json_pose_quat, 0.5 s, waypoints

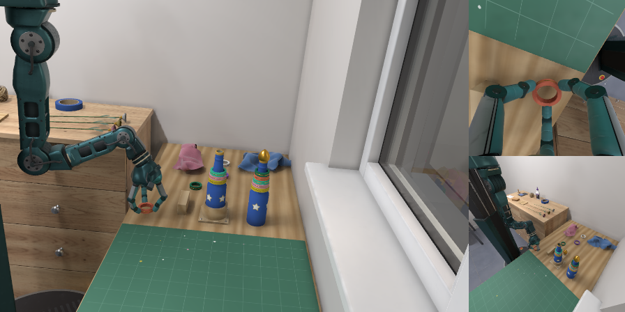R 339 -135 44, 0 0 -100, -70 71 0, 45, tips 0 -30 152, 26 15 152, -28 16 152. Base. Camera -141 -1241 759, 54 74 -40, 82 -56 9
{"arm": {"position": [0.339, -0.135, 0.044], "rotation": [0.000, -0.378, 0.926, -0.001], "gripper": 0.045, "thumb": [0.000, -0.030, 0.152], "index": [0.026, 0.015, 0.152], "middle": [-0.028, 0.016, 0.152]}, "base": [0.000, 0.000, 0.000]}

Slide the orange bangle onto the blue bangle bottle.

{"arm": {"position": [0.389, -0.160, 0.150], "rotation": [0.009, -0.368, 0.930, -0.009], "gripper": 0.030, "thumb": [0.000, -0.023, 0.149], "index": [0.016, 0.009, 0.148], "middle": [-0.017, 0.010, 0.148]}}
